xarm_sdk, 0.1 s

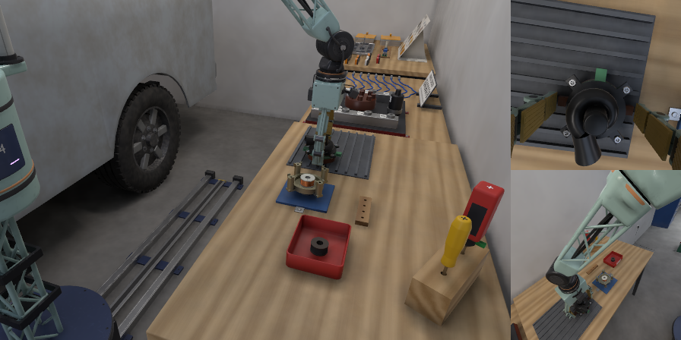R 840 551 34, 0 0 -100, 0 -100 0, 131. Base. Camera 985 -551 568, -28 83 -49, 94 33 2
arm.set_servo_cartesian([839.9, 551.1, 34.4, 179.7, 0.1, 0.1])
arm.set_gripper_position(631)
base.move(0.0, 0.0, 0.0)

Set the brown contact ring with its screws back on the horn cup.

arm.set_servo_cartesian([839.9, 551.1, 29.0, 180.0, -0.3, 0.1])
base.move(0.0, -0.1, 0.0)
